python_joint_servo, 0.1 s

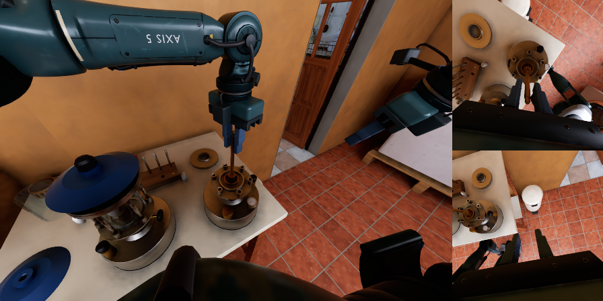R joints 109 100 -71 130 -75 96 18, 317 -378 291, 42 12 -90, 26 -97 -1, 31. L joints 119 -4 -97 79 -60 88 20, 390 -103 263, 0 0 -100, -86 -51 0, 23. Torso joints 351. Base. Camera 112 -20 489, 75 -18 -64, -23 -97 0
right.servo_j([1.903, 1.749, -1.240, 2.271, -1.304, 1.675, 0.321])
right.gripper.move(0.031)
left.servo_j([2.072, -0.064, -1.689, 1.372, -1.048, 1.534, 0.357])
left.gripper.move(0.023)
torso.move(0.351)
base.move(0.000, 0.000, 0.000)

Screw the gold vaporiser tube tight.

left.gripper.move(0.000)
